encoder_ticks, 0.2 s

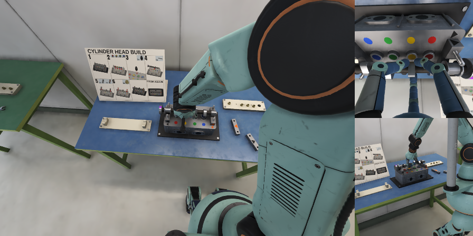R joints -33 21 126 -64 19 34, 405 206 141, 38 -2 -93, 49 85 18, 23, tips 0 -19 144, 12 2 148, -23 12 146. Torso joints 283. Base. Camera 38 215 736, 49 3 -87, 7 -100 0
1674,2285,3482,1315,2259,2435,23,0,-19,144,12,2,148,-23,12,146,283,0,0,2048

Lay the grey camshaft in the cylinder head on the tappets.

1673,2292,3486,1280,2256,2473,8,0,-2,135,-26,-9,119,10,-4,125,283,0,0,2048
